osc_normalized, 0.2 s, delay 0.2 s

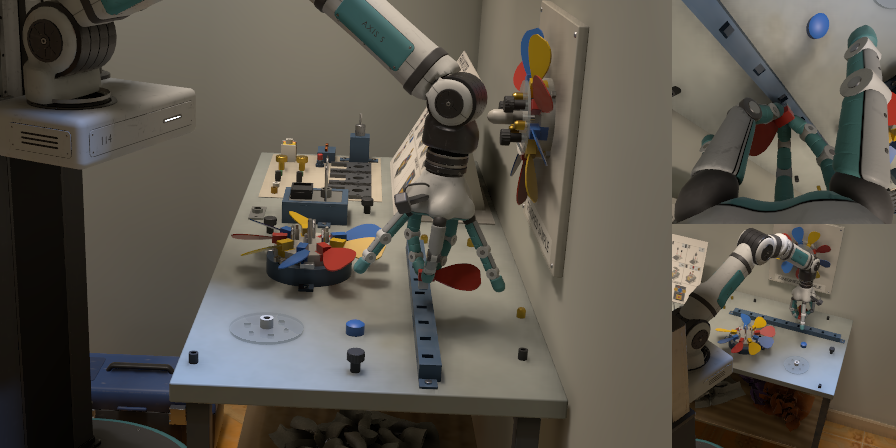R 695 0 82, -9 -4 -99, -41 91 0, 12, tips 0 -14 146, 97 -31 142, 7 12 146, -8 12 146, -100 -33 140. Camera 1183 -1358 614, -40 86 -31, 90 43 3

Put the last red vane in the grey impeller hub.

[-0.184, 0.118, 0.033, 0.006, -0.005, 0.205, 1.00, 0.000, 0.000, 0.000, 0.000, 0.000, 0.000, 0.000, 0.000, 0.000, 0.000, 0.000, 0.000, 0.000, 0.000, 0.000]
